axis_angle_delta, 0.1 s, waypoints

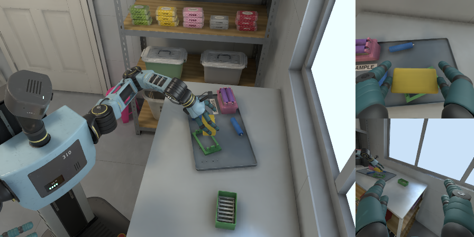R 413 -227 325, 51 86 -7, 84 -49 22, 112, tips 19 -66 131, 19 66 131, -19 66 131, -19 -66 131. L 373 544 116, 49 42 -76, 64 -76 -1, 92, tips 19 54 132, 19 -54 131, -19 -55 131, -19 55 131. Base. Camera 833 -207 987, -46 54 -70, 77 64 -1

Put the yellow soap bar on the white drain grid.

right position: 0.0 0.0 0.0; rotation: 0.65 -0.71 0.27 0.1
left position: 4.7 -5.7 0.4; rotation: -0.53 -0.34 0.78 0.6; gripper: 9.2; thumb: 0.0 0.0 0.0; index: 0.0 0.0 0.0; middle: 0.0 0.9 0.1; ring: 0.0 -0.9 0.1
base: 0.0 0.0 0.0
